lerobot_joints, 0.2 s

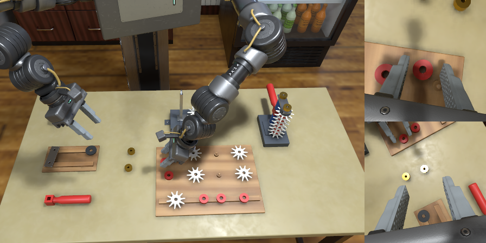R joints 110 60 -105 125 -56 6 -83, 485 -263 999, 25 43 -87, 87 -50 0, 47. L joints 87 2 -118 75 -36 20 -118, 522 -71 803, -16 -47 -87, -95 31 0, 43. Torso joints 706. Base. Camera 1020 -176 1672, -57 19 -80, 29 96 2
{"right_j1.pos": 109.5, "right_j2.pos": 60.4, "right_j3.pos": -104.8, "right_j4.pos": 124.7, "right_j5.pos": -56.4, "right_j6.pos": 6.5, "right_j7.pos": -82.7, "right_grip.pos": 43, "left_j1.pos": 87.1, "left_j2.pos": 2.1, "left_j3.pos": -117.8, "left_j4.pos": 74.7, "left_j5.pos": -36.2, "left_j6.pos": 20.2, "left_j7.pos": -118.3, "left_grip.pos": 39, "t1.pos": 706.3, "forward.pos": 0.0, "left.pos": 0.0, "turn_left.pos": 0.0}

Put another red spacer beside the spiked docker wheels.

{"right_j1.pos": 109.5, "right_j2.pos": 60.5, "right_j3.pos": -104.8, "right_j4.pos": 124.7, "right_j5.pos": -56.4, "right_j6.pos": 6.5, "right_j7.pos": -82.7, "right_grip.pos": 43, "left_j1.pos": 85.6, "left_j2.pos": 1.4, "left_j3.pos": -118.7, "left_j4.pos": 72.9, "left_j5.pos": -35.4, "left_j6.pos": 20.4, "left_j7.pos": -119.7, "left_grip.pos": 39, "t1.pos": 706.3, "forward.pos": 0.1, "left.pos": 0.0, "turn_left.pos": 0.0}
